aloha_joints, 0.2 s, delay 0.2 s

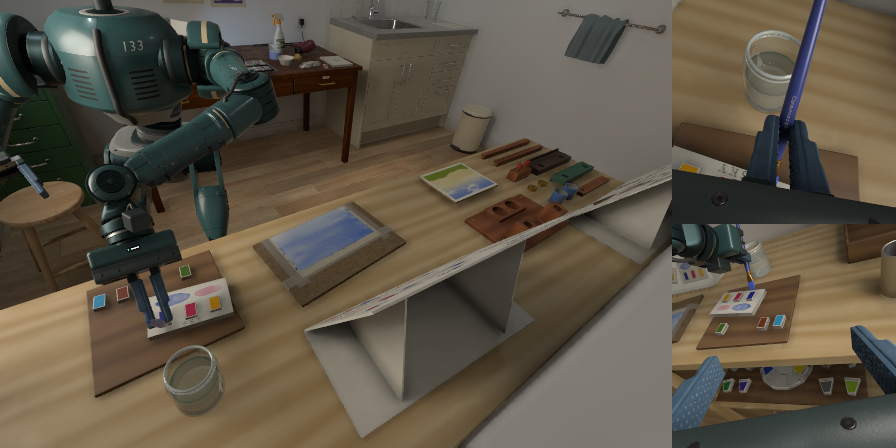R joints 7 32 -6 139 -134 65 10, 441 -141 142, 73 57 -38, 56 -82 -14, 110. L joints 93 19 -105 74 -135 68 89, 691 139 97, 73 24 -65, 32 -95 1, 11. Torso joints 312. Base. Camera 1005 302 531, -72 23 -65, 24 97 7
[1.617, 0.336, -1.832, 1.285, -2.354, 1.180, 1.549, 0.10, 0.125, 0.560, -0.107, 2.431, -2.339, 1.142, 0.166, 1.00, 0.312, 0.000, 0.000, 0.000]

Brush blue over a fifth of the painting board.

[1.597, 0.315, -1.827, 1.206, -2.350, 1.138, 1.511, 0.00, 0.124, 0.560, -0.107, 2.431, -2.339, 1.142, 0.167, 1.00, 0.312, 0.000, 0.000, 0.000]
